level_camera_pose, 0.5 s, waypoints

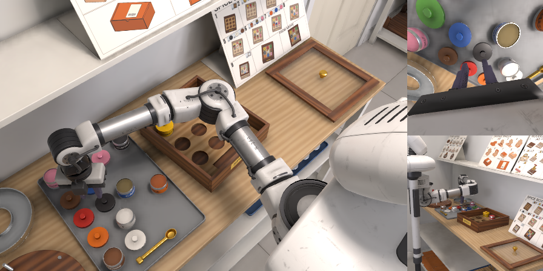R -296 890 435, 0 100 -1, 100 0 4, 31. Base. Camera 967, 1 82 58, 100 -1 0
R426722359500600499600500504031 B500500500

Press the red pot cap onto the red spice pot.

R419724348500600499600500504032
